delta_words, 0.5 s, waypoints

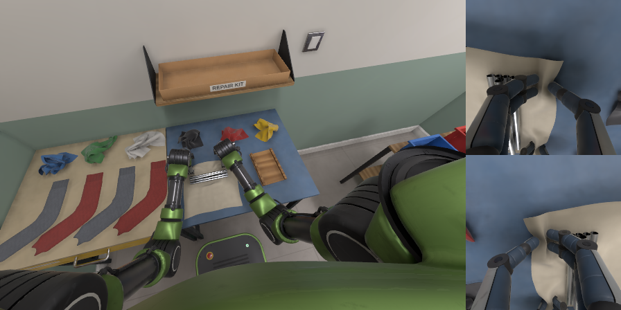R -48 807 452, 0 100 -1, 23 -1 -97, 11, tips 0 -15 146, 12 13 147, -12 13 147. L -229 807 411, 0 100 -1, -22 1 98, 14, tips 0 16 145, 12 -15 146, -12 -15 146. Base. Camera 1604, 0 85 53, 100 0 0

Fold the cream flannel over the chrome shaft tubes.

R right 1 down 3 near 7 tipaway 0 close 11t500511500i500489500m500489500 L right 2 down 2 near 6 tipaway 0 close 14t500492500i500508500m500508500 B500500500
